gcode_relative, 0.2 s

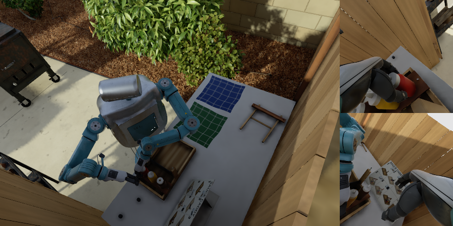R 460 -222 323, 18 18 -97, 69 68 26, 81, tips 15 -1 124, 21 95 125, 4 94 125. L 359 -147 122, 1 0 -100, -40 92 0, 47, tips 14 -14 124, 22 -76 126, 4 -76 126. Base. Camera 915 -85 1330, -55 21 -81, 53 84 -15

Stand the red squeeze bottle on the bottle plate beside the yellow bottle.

T1 G91 G1 X0.0 Y0.0 Z0.0 A0.0 B0.0 C0.0 S80.9
T2 G91 G1 X0.0 Y-0.1 Z6.8 A0.0 B0.0 C0.0 S53.4
T2 M100 (thumb) 0.6 4.5 0.0
T2 M100 (index) 0.1 -5.2 0.0
T2 M100 (middle) -0.1 -4.9 0.0
